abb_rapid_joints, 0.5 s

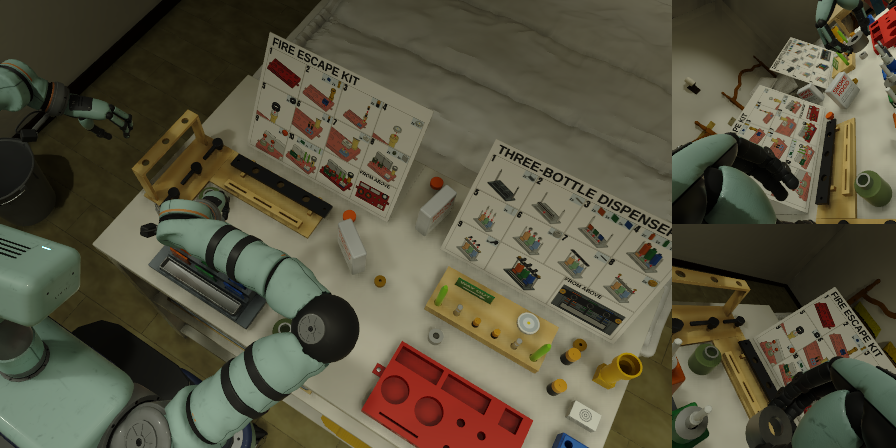R joints 126 60 -86 127 103 -82 103, 446 -40 245, -1 -1 -100, 94 33 -1, 24, tips 13 20 104, 21 57 106, 6 56 105. L joints 77 101 -50 117 134 -54 -1, 491 252 265, 14 -16 -98, -63 75 -21, 27, tips 12 -20 104, 20 -58 105, 5 -59 105. Torso joints 171. Base. Camera 159 -490 1192, 38 24 -89, 54 -84 0
T_ROB_R: MoveAbsJ [126.3,60.3,-86.4,126.6,103.5,-81.9,103.3], vmax, fine, tool0;
T_ROB_R: g_MoveTo 24.0;
T_ROB_R: Set_thumb [12.6,19.9,104.2];
T_ROB_R: Set_index [20.6,57.0,105.7];
T_ROB_R: Set_middle [5.8,55.9,104.6];
T_ROB_L: MoveAbsJ [77.3,100.9,-49.8,117.1,133.6,-54.1,-0.9], vmax, fine, tool0;
T_ROB_L: g_MoveTo 26.6;
T_ROB_L: Set_thumb [12.4,-19.5,104.0];
T_ROB_L: Set_index [20.0,-58.4,105.0];
T_ROB_L: Set_middle [5.1,-59.1,105.4];
Set_torso [170.8];
Set_base [0.0,0.0,0.0];

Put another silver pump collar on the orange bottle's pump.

T_ROB_R: MoveAbsJ [120.6,42.9,-80.3,115.6,98.2,-73.2,84.7], vmax, fine, tool0;
T_ROB_R: g_MoveTo 9.3;
T_ROB_R: Set_thumb [16.7,39.9,98.2];
T_ROB_R: Set_index [18.7,45.4,102.2];
T_ROB_R: Set_middle [5.4,48.2,101.6];
T_ROB_L: MoveAbsJ [77.4,100.9,-49.8,117.2,133.5,-54.1,-0.7], vmax, fine, tool0;
T_ROB_L: g_MoveTo 26.8;
T_ROB_L: Set_thumb [12.5,-19.3,104.1];
T_ROB_L: Set_index [19.9,-58.4,105.0];
T_ROB_L: Set_middle [5.0,-59.1,104.7];
